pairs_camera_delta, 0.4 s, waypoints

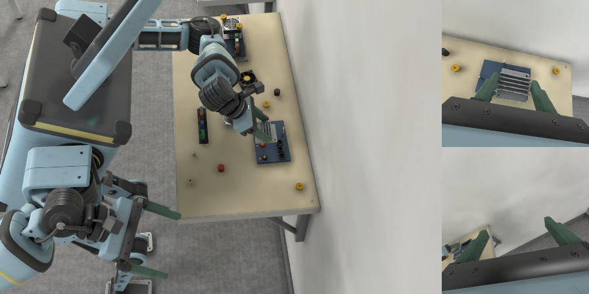R -104 190 1006, 87 35 35, -17 88 -45, 110. L 125 -53 1459, 66 40 64, 6 82 -57, 62. Base. Camera 1272, -3 -57 -82

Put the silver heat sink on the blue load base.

R: position x=+0 y=+0 z=+0 | L: position x=+27 y=-40 z=+35 rotation rx=-0.3 ry=-0.6 rz=-1.6 grip=-10 | base forward=+0 left=+0 turn_left=+0.0
